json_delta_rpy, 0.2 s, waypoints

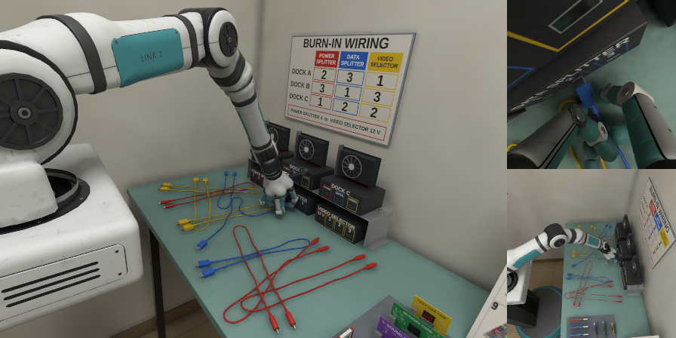R 749 292 821, 49 4 -87, -87 -6 -49, 38, tips 0 28 100, 12 0 142, 16 22 108, -16 22 108, -16 1 144. Base. Camera 106 -379 1305, 55 75 -36, 82 -57 6

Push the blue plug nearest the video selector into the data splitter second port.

{"arm": {"position": {"x": -4.3, "y": 0.3, "z": -1.6}, "rotation": {"roll": 0.0, "pitch": -0.1, "yaw": 0.0}, "thumb": {"thumb_x": 0.0, "thumb_y": 0.1, "thumb_z": -0.1}, "index": {"index_x": -15.0, "index_y": -0.4, "index_z": -9.2}, "middle": {"middle_x": 0.0, "middle_y": 0.1, "middle_z": 0.1}, "ring": {"ring_x": 0.0, "ring_y": 0.1, "ring_z": 0.1}, "little": {"little_x": 16.2, "little_y": -2.0, "little_z": -8.2}}, "base": {"forward": 0.2, "left": 0.0, "turn_left": 0.0}}
